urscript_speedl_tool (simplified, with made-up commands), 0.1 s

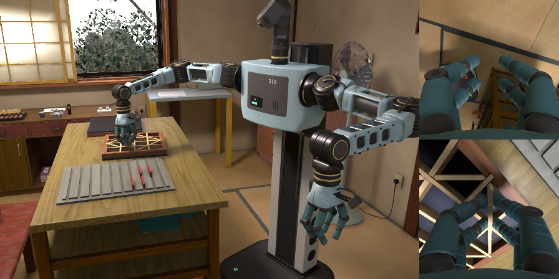R -366 525 1560, 5 100 -5, -54 -1 -84, 0, tips 19 -6 130, 19 9 131, -19 9 130, -19 -6 130. L 275 498 783, 3 100 -4, -86 0 -51, 24, tips 19 20 131, 19 -20 131, -19 -20 130, -19 21 131. Base. Camera 587, 0 31 95, 100 0 0

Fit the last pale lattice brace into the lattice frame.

right: speedl(in_tool([0.000, 0.001, 0.024, 0.00, 0.00, 0.00]), a=5)
right: rq_move(255)
right: set_thumb([0.000, 0.000, 0.000])
right: set_index([0.000, 0.000, 0.000])
right: set_middle([0.000, 0.000, 0.000])
right: set_ring([0.000, 0.000, 0.000])
left: speedl(in_tool([0.000, 0.000, 0.000, 0.00, 0.00, 0.00]), a=5)
left: rq_move(199)
left: set_thumb([0.000, 0.000, 0.000])
left: set_index([0.000, 0.000, 0.000])
left: set_middle([0.000, 0.000, 0.000])
left: set_ring([0.000, 0.000, 0.000])
set_base([0.000, 0.000, 0.00])
